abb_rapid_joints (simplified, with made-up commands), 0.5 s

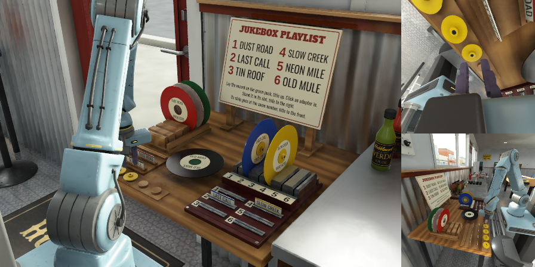R joints -24 31 23 123 -33 35 -11, 366 280 65, 0 -1 -100, 93 -37 0, 21. Torso joints 498. Base. Camera -250 -561 647, 67 60 -44, 65 -76 -3
MoveAbsJ [-24.5,30.9,23.1,123.2,-33.1,35.3,-11.4], v10, fine, tool0;
g_MoveTo 21.0;
Set_torso [497.7];
Set_base [0.0,0.0,0.0];

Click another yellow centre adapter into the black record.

MoveAbsJ [-27.1,34.8,19.8,124.1,-34.7,29.5,-6.8], v80, fine, tool0;
Set_base [0.0,-0.2,0.0];
